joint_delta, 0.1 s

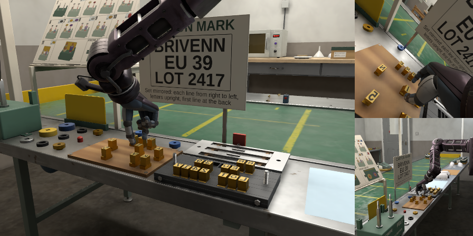R joints 95 14 -126 118 -140 74 -58, 438 8 44, -1 -2 -100, 100 -1 -1, 17, tips 13 19 104, 13 60 105, 5 36 62, -9 34 55, -18 33 50. Torso joints 620. Base. Camera -54 -371 242, 84 48 -24, 49 -87 -1

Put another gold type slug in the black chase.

R492499496496492499502495t500504500i500496500m500500500r500500500l500500500 B500500500
